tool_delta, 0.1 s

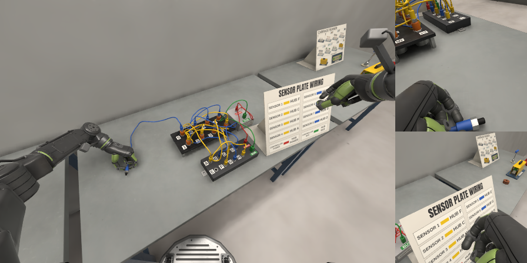R 357 277 364, -36 89 29, 64 1 77, 13, tips 18 27 106, 18 67 108, 6 43 75, -10 40 66, -21 39 59. L -311 620 325, 11 88 -46, -97 -1 -24, 2, tips 18 -34 106, 18 -58 108, 7 -44 68, -10 -40 60, -21 -40 55. Base. Head 0 48. Camera 617, 0 75 67, 100 0 0

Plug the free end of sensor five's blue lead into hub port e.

R500500500500500500501t500500500i500500500m500500500r500500500l499500499 L500500501500500500498t500495497i501506497m500500497r500499497l500499498 B500500500 E500500
